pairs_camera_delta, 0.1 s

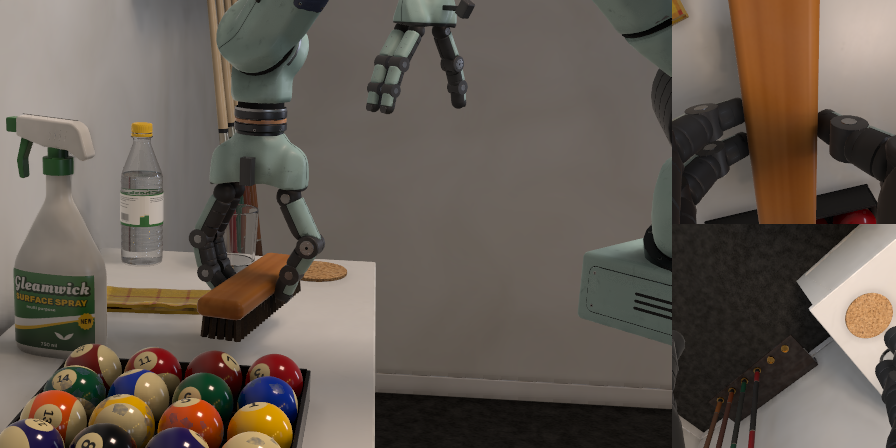R 135 -199 1535, -4 97 22, -73 12 -67, 152, tips 0 -92 177, 15 90 178, -15 90 178. L -93 67 1141, -4 97 22, 96 10 -26, 48, tips 0 34 176, 15 -36 178, -15 -36 178. Camera 403, 4 -97 -22

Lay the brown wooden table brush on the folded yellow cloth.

R: position x=+0 y=+0 z=+0 | L: position x=-7 y=-12 z=+21 rotation rx=-0.3 ry=+9.0 rz=+2.0 grip=-15 thumb thumb_x=+0 thumb_y=-25 thumb_z=-9 index index_x=+0 index_y=+22 index_z=-6 middle middle_x=+0 middle_y=+21 middle_z=-5
